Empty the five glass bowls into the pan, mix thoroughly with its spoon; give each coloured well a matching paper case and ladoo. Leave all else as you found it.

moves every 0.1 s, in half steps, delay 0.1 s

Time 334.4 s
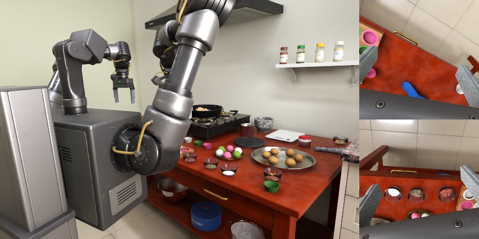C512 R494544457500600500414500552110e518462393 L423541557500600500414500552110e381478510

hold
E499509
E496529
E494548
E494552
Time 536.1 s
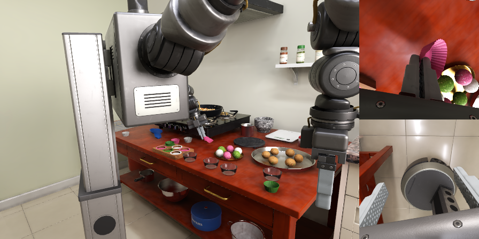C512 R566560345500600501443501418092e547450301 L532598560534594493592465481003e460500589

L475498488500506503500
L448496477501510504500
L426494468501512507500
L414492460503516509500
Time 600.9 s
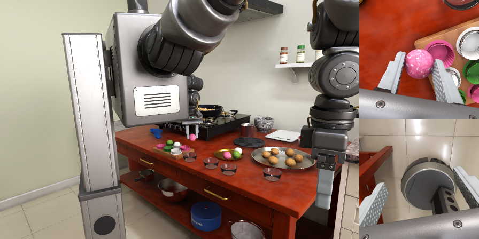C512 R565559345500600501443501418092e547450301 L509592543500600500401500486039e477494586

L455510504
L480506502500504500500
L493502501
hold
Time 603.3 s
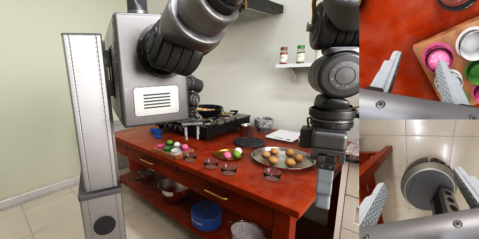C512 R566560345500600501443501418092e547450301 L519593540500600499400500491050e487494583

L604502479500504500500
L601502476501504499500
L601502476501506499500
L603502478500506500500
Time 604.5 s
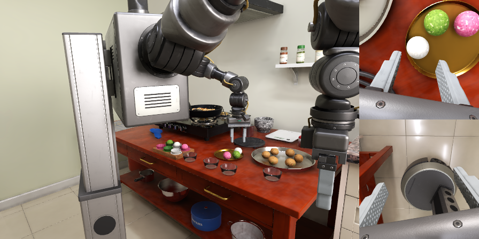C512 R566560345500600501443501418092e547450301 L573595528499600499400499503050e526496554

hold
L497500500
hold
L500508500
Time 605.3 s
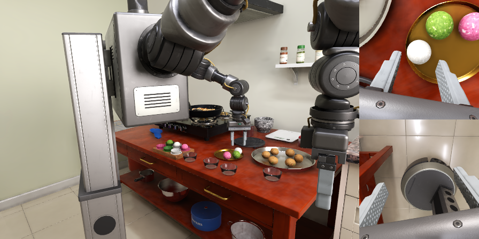C512 R566560345500600501443501418092e547450301 L572602528500600500400500503050e526500552

L500544500
L499528501
L500512500
hold
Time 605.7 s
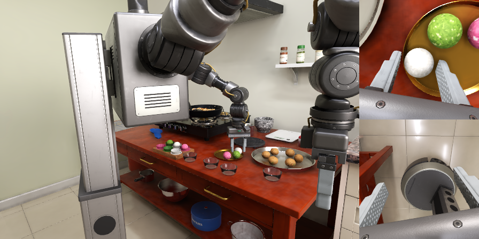C512 R566560345500600501443501418092e547450301 L572608528500600500400500503050e527505551

hold
L499500499500500500497
L500500500500500500496
hold
L499498501500500500497
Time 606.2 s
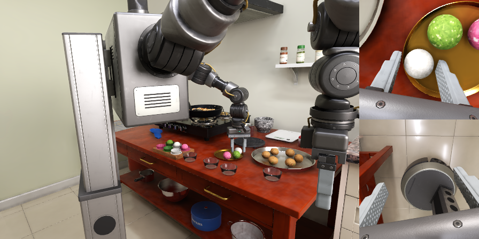C512 R566560345500600501443501418092e547450301 L572608528500600500400500503046e527505550

hold
L500500500500500500497
hold
L499500499500500500497
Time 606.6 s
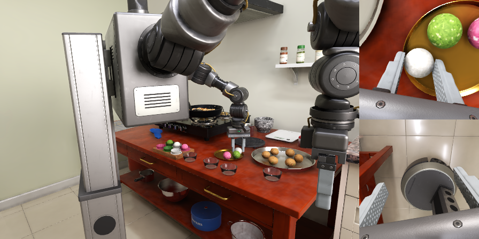C512 R566560345500600501443501418092e547450301 L572608528500600500400500503040e527505551

hold
hold
L500494500
L500482500
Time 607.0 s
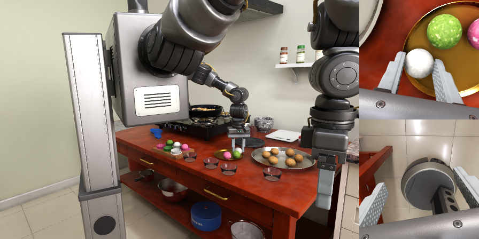C512 R566560345500600501443501418092e547450301 L572608528500600500400500503038e527504551

L500464500500500500496
L500446500500500500509
L500444500
L500456500
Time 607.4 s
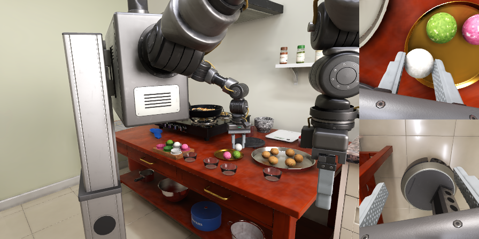C512 R566560345500600501443501418092e547450301 L572600528500600500400500503038e526498553

L500474500
hold
hold
hold
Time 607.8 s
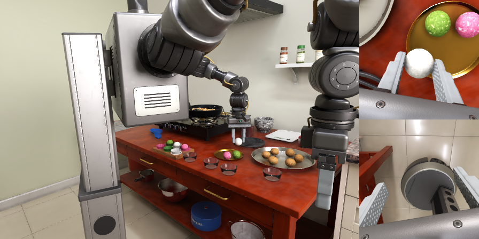C512 R566560345500600501443501418092e547450301 L572595528500600500400500503039e526496554

hold
hold
L487496501e494492508
L469492502497500500500e484488524
L443486504494500500500
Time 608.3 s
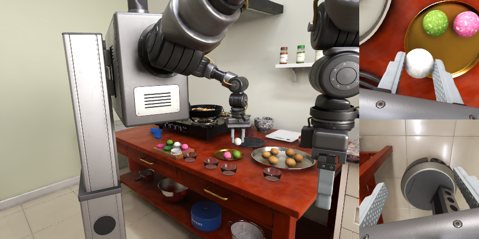C512 R566560345500600501443501418092e547450301 L570594528500600500400500503039e524495556

L419482507494500500500
L404480508493500501500
L396484507492500500500
L392486505490500501500
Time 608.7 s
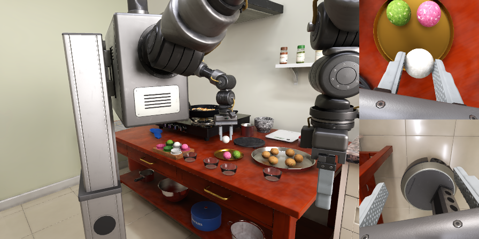C512 R566560345500600501443501418092e547450301 L551591530501600495400501503039e511493569

L392488505491500503500
L395492505491500503500
L394496507493500501500
L394500507493500501500e414500543
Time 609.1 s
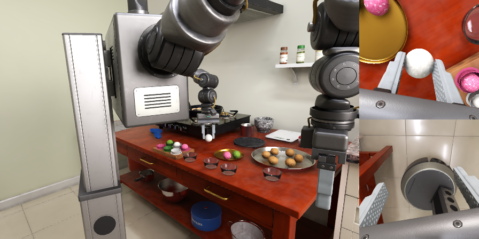C512 R566560345500600501443501418092e547450301 L529589531500599489400501503039e493493580

L394502507493500501500e413504535
L392504505490500501500e401508532
L394508507490500501500e397508528
L402514507492500500500e402512518
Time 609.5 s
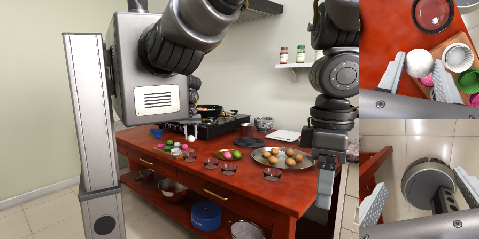C512 R566560345500600501443501418092e547450301 L506590532500599483400500503039e473494587

L411520504493500501500
L433518502
L459514503497500500500
L483506502
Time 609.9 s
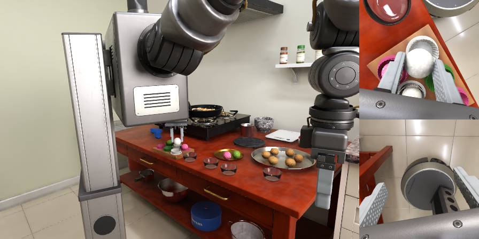C512 R565559345500600501443501418092e547450301 L492593533500598480400500503039e458497589

L494502500
hold
hold
hold
L502510496
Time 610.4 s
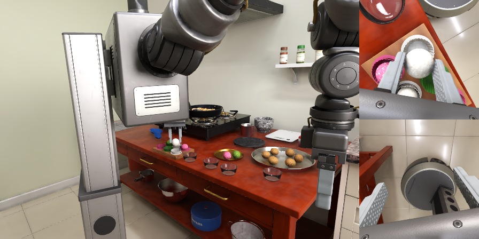C512 R566560345500600501443501418092e547450301 L491594533500598479400500503039e457497589

L502524493
L503538492
L503544492
L503536494499500501500
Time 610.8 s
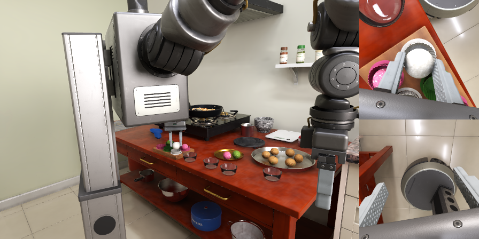C512 R566560345500600501443501418092e547450301 L492601531500598479400500503039e460501588

L500526497500500500511
L500512500
hold
hold
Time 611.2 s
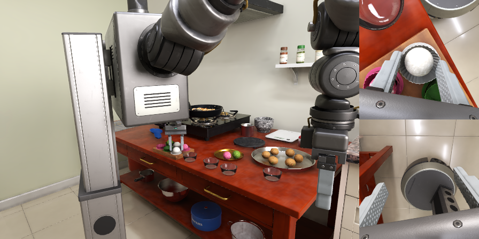C512 R566560345500600501443501418092e547450301 L492604531500598480400501503050e461503588

L499504501
hold
hold
L498490504
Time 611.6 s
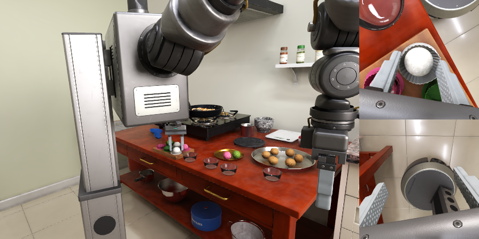C512 R566560345500600501443501418092e547450301 L492604531500598479400501503050e461503588

L498474507500498503500
L503452506500494503500
L508440503499488501500
L517456498500478500500
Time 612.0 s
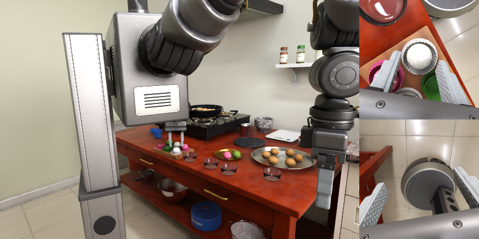C512 R566560345500600501443501418092e547450301 L492595532500598479400499499050e459498589

L524484494500468500500e514486500
L530500491500464500500e524494499
L534502493500462500500e524502497
L540502490500464500500
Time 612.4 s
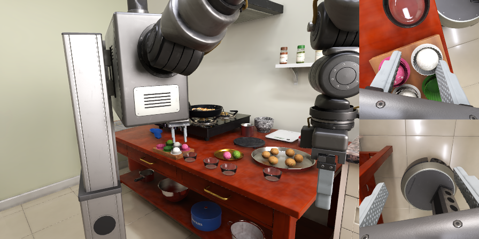C512 R566560345500600501443501418092e547450301 L498593530505598480403499474050e462497589

L546502487500462500500
L554502485500462500500
L561502484500462500500
L567502481500464500500
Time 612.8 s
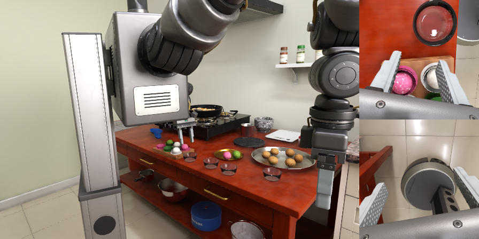C512 R565560345500600501443501418092e547450301 L509594527510598482414499449050e473498587

L571502480500462500500
L574502480500462500500
L577504480501462501500
L577504480503462500500e580500466
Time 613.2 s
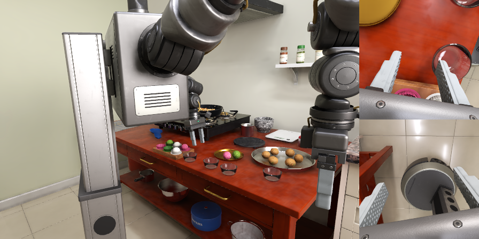C512 R566560345500600501443501418092e547450301 L525594523514598485431499427050e488500582

L577502480501464499500e572498466
L577502480500464500500e566500465
L574504480500462500500e563504462
L570504481501464499500e559504461
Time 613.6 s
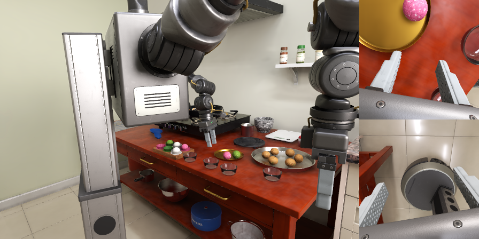C512 R566560345500600501443501418092e547450301 L541595519517598490454499411050e503500574

L566502482501468499500
L550502486500476500500
L531502490500484500500
L513500496
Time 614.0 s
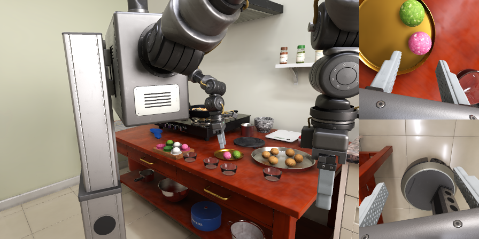C512 R566560345500600501443501418092e548450301 L552596516519598494471499404050e511500568

hold
hold
hold
hold
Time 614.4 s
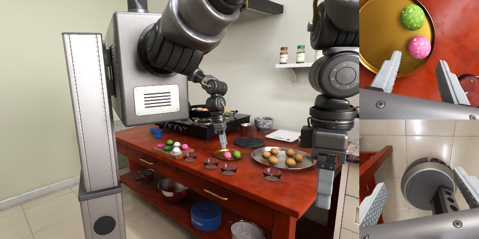C512 R566560345500600501443501418092e547450301 L552595516519598494471500404050e512500567

L504514499
L509528497500498497500
L511544498
L511550498
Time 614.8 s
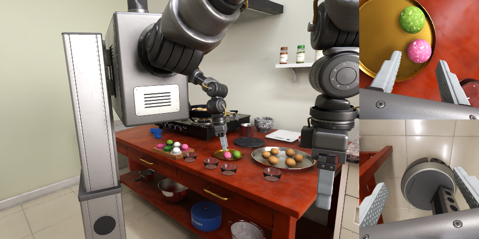C512 R566560345500600501443501418092e547450301 L554601515520598494472500404050e512504566

L510544499
L506534497
L503518497
hold
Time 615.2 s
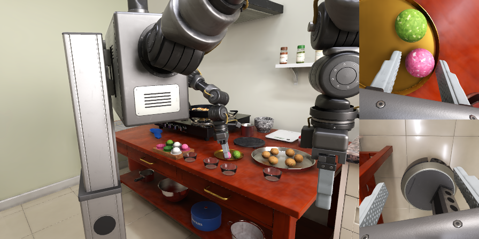C512 R566560345500600501443501418092e547450301 L555608515520598494472500404050e513510564

hold
L500500503500500500497
L500500503500500500496
L500500500
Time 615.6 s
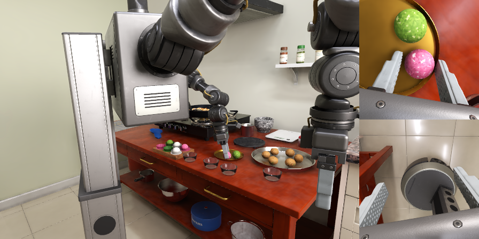C512 R566560345500600501443501418092e547450301 L556608515520598494472500404046e512510564

L499498499500500500497
hold
L500500500500500500497
hold
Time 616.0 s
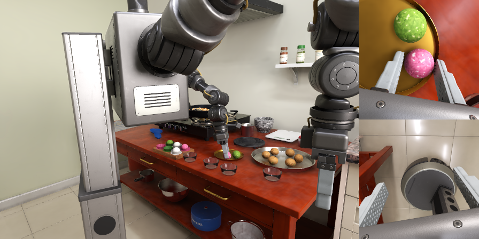C512 R566560345500600501443501418092e547450301 L555608515520598494472500404040e513510564

L500500500500500500497
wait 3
L500490500
L499476501500500500496
L497454503500500500509
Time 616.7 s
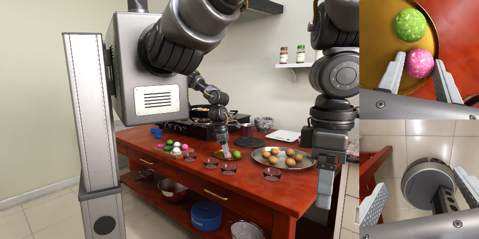C512 R566560345500600501443501418092e547450301 L555607515520598494472500404038e513508565

L493442501
L494450500500500500497e503458509
L497466500500500500509e503468506
L499482501500500500509e500486503
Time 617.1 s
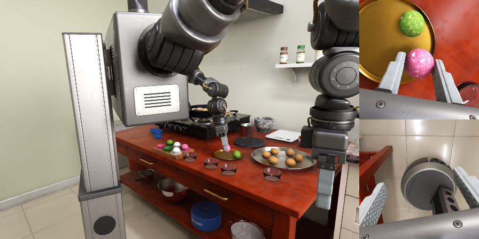C512 R565560345500600501443501418092e547450301 L554597515520598494472500404038e513501567

hold
hold
hold
L500500500500500500509
hold
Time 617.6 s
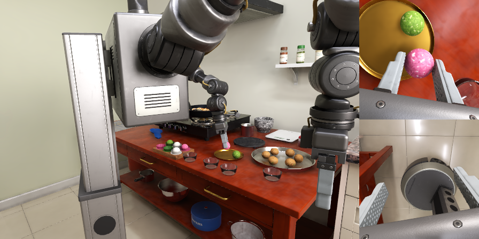C512 R566560345500600501443501418092e547450301 L554595515520598494472500404039e512500567

hold
L489498505500498503500
L473494512501496504500
L447488525501492507500
L425484534501488510500
